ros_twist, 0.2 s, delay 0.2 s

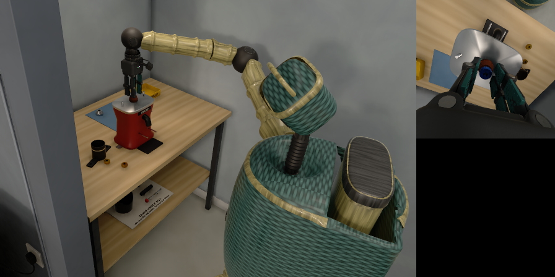R 777 -384 252, 0 0 -100, 8 100 0, 32. Base. Camera 58 809 991, 24 -79 -57, -93 -35 10

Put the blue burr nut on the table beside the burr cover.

twist: {linear: {x: 0.001, y: -0.002, z: -0.001}, angular: {x: 0.00, y: 0.00, z: -1.97}}
gripper: {position: 0.032}
cmd_vel: {linear: {x: 0.000, y: 0.000}, angular: {z: 0.00}}
